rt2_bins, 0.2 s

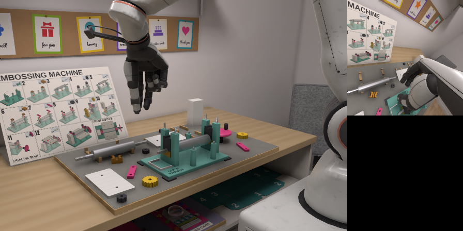R 600 143 196, -3 2 -100, 64 -77 -4, 35, tips 21 38 177, 34 94 179, 9 95 178, -14 57 94, -30 56 84. Base. Camera -160 634 415, 75 -61 -27, -63 -78 2

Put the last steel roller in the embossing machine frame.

0 159 146 122 129 129 176 189 128 128 128 128 128 128 128 128 128 128 128 128 128 128 128 128 128 128
